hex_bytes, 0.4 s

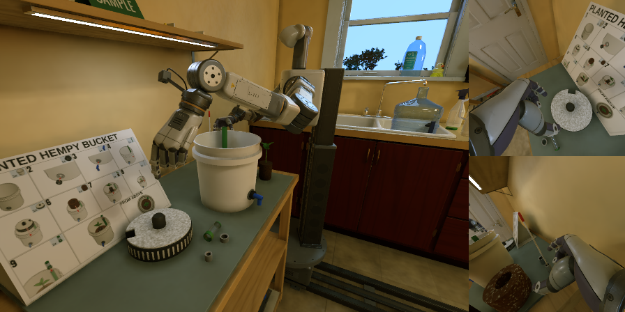R -58 291 1191, 8 46 -88, -97 -16 -17, 55, tips 15 -1 125, 15 94 125, 6 44 74, -10 40 66, -21 39 59. L -154 207 511, -16 94 30, 44 -20 87, 46, tips 16 -5 125, 15 -89 126, 6 -44 74, -10 -40 66, -22 -39 60. Base. Camera 456, 0 34 94, 100 -1 0

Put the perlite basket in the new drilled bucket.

8008008008008008006D68008008008008008008008008008008008008008008007F976493E7848BC48A864800800800800800800800800800800800800800800800800800800
